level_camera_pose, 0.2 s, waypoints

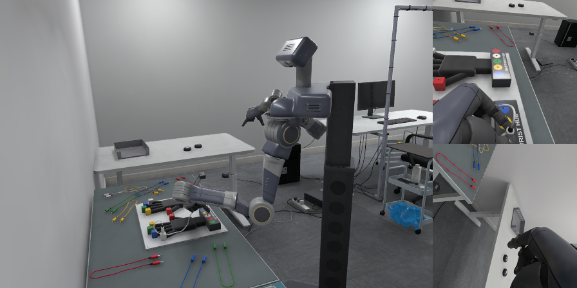R 199 359 1809, 2 76 64, -100 0 4, 72, tips 15 -12 123, 15 106 124, 6 43 74, -10 40 66, -21 39 60. L -69 615 1255, 59 75 28, 49 -6 -87, 0, tips 14 -36 125, 16 -56 126, 6 -45 63, -10 -43 56, -22 -42 51. Base. Camera 1451, -1 25 97, 100 4 0
R550590702502576564400500504072t500500500i500500500m500500500r500500500l500500500 L483654564559575528549494413000t500500500i500500500m500500500r500500500l500500500 B500500500

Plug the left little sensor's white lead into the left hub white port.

Rl500499500 L483655564560575528549493413000t504473489i505527488
